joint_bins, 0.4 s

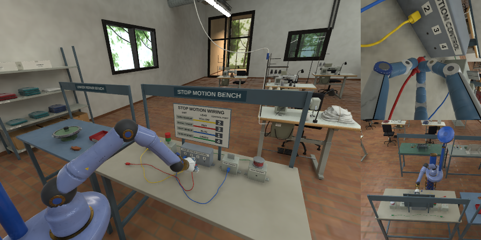R joints 39 50 -1 96 -63 -32 97, 643 -331 935, 81 -7 -58, 22 -88 42, 7, tips 0 -14 145, 4 1 140, -13 8 145. Torso joints 580. Base. Camera -165 -641 1604, 83 41 -37, 42 -91 -5

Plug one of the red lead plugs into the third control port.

128 136 130 119 121 131 134 0 128 124 131 132 130 130 124 131 133 128 128 128 128
